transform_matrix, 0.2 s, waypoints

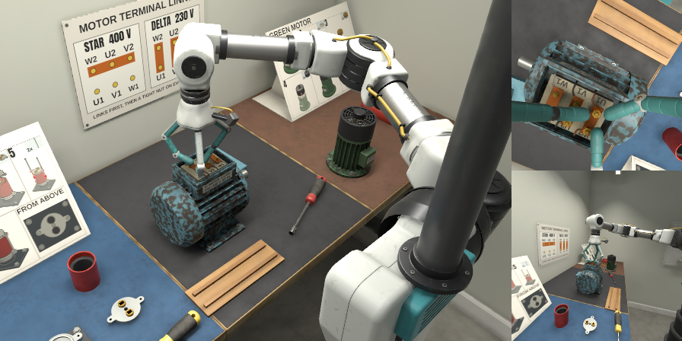R 573 -73 197, 0 0 -100, 3 100 0, 19, tips 0 -16 167, 14 8 168, -14 8 168. Base. Camera -134 443 947, 54 -54 -65, -67 -74 5
matrix: -1.000 0.029 0.002 0.573 0.029 1.000 -0.004 -0.073 -0.002 -0.004 -1.000 0.197; gripper: 0.019; thumb: 0.000 -0.016 0.167; index: 0.014 0.008 0.168; middle: -0.014 0.008 0.168
base: 0.000 0.000 0.000

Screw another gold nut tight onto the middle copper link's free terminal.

matrix: -0.977 -0.211 0.002 0.601 -0.211 0.977 -0.003 -0.072 -0.001 -0.003 -1.000 0.222
